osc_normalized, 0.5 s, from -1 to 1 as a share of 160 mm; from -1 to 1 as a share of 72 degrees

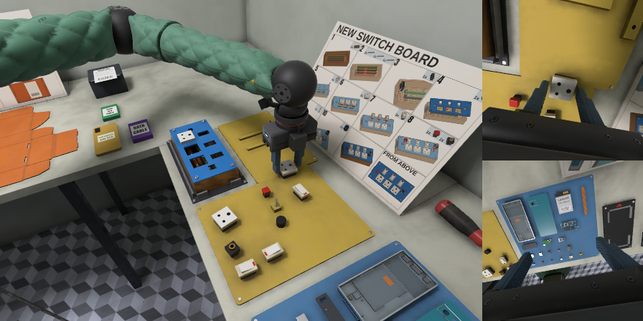R 703 -315 233, 0 0 -100, 0 -100 0, 110. L 743 160 32, 0 0 -100, 100 -5 0, 48. Base. Camera 459 -242 489, 28 69 -67, 90 -42 -6

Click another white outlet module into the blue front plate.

[0.000, 0.000, 0.000, 0.000, 0.000, 0.000, -1.00, 0.002, 0.003, -0.016, 0.000, 0.000, 0.000, 0.85, 0.000, 0.000, 0.000]
